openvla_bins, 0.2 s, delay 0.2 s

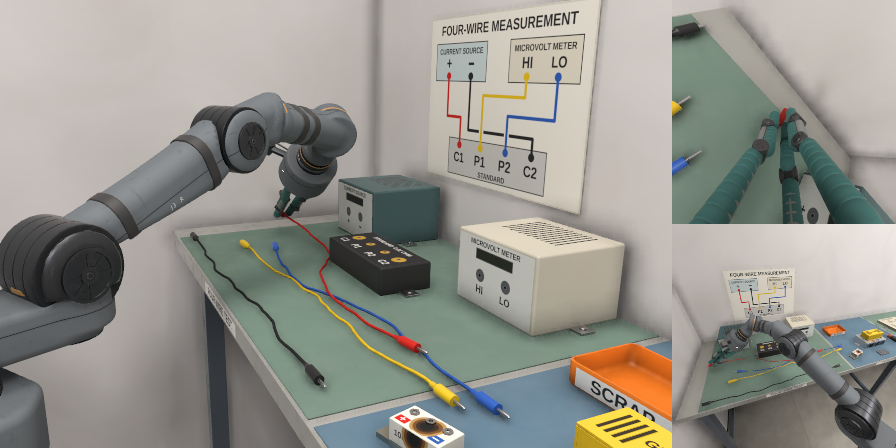R -112 -33 1290, -35 43 83, -28 -90 34, 14. Base. Camera 333, 0 -97 -24

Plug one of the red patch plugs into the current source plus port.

132 125 124 115 146 133 0 128 128 128
